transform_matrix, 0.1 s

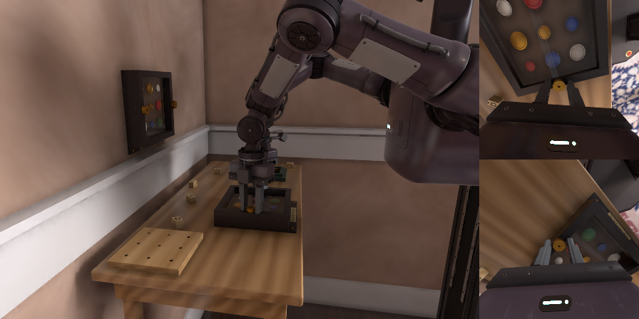R 471 -180 62, -1 0 -100, -72 69 1, 32. L 472 14 62, 0 0 -100, -93 37 0, 32. Base. Camera 368 771 383, 17 -95 -25, -98 -17 0
right matrix: -0.691 -0.723 -0.005 0.471 -0.723 0.691 0.002 -0.180 0.002 0.005 -1.000 0.062; gripper: 0.032
left matrix: -0.366 -0.930 -0.004 0.472 -0.930 0.366 0.000 0.014 0.001 0.003 -1.000 0.062; gripper: 0.032
base: 0.000 0.000 0.000

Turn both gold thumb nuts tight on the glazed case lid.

right matrix: -0.308 -0.951 -0.002 0.471 -0.951 0.308 -0.001 -0.180 0.002 0.002 -1.000 0.062
left matrix: 0.073 -0.997 -0.002 0.472 -0.997 -0.073 -0.002 0.014 0.001 0.003 -1.000 0.062
